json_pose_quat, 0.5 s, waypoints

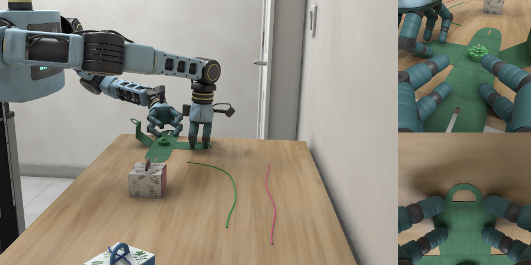R 539 14 844, -5 0 -100, 3 -100 0, 34, tips 19 -25 109, 19 25 109, -19 25 110, -19 -25 110. L 433 90 877, 35 -91 -21, -93 -36 0, 32, tips 19 24 131, 19 -24 131, -19 -24 131, -19 24 130. Base. Camera 679 -1194 1237, -11 96 -27, 99 12 1
{"right": {"position": [0.539, 0.014, 0.844], "rotation": [0.001, 1.000, 0.017, -0.024], "gripper": 0.034, "thumb": [0.019, -0.025, 0.109], "index": [0.019, 0.025, 0.109], "middle": [-0.019, 0.025, 0.110], "ring": [-0.019, -0.025, 0.110]}, "left": {"position": [0.433, 0.090, 0.877], "rotation": [0.356, 0.641, -0.440, 0.518], "gripper": 0.032, "thumb": [0.019, 0.024, 0.131], "index": [0.019, -0.024, 0.131], "middle": [-0.019, -0.024, 0.131], "ring": [-0.019, 0.024, 0.130]}, "base": [0.000, 0.000, 0.000]}

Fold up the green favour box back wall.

{"right": {"position": [0.539, 0.014, 0.840], "rotation": [0.001, 1.000, 0.017, -0.026], "gripper": 0.010, "thumb": [0.019, -0.018, 0.107], "index": [0.019, 0.013, 0.106], "middle": [-0.019, 0.013, 0.106], "ring": [-0.019, -0.013, 0.106]}, "left": {"position": [0.432, 0.090, 0.874], "rotation": [0.358, 0.643, -0.440, 0.515], "middle": [-0.019, -0.020, 0.131], "ring": [-0.019, 0.024, 0.132]}}
